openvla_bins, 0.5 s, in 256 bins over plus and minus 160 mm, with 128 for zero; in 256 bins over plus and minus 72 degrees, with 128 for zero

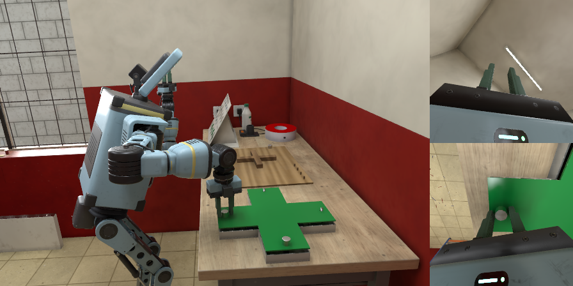R 35 238 1075, 5 95 31, 95 -14 27, 32. L -273 -411 1757, 0 -97 -25, -55 21 -81, 30. Base. Camera 635, -5 -95 -32

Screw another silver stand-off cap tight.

128 128 128 124 31 97 75 128 128 128 128 128 128 70 128 128 128
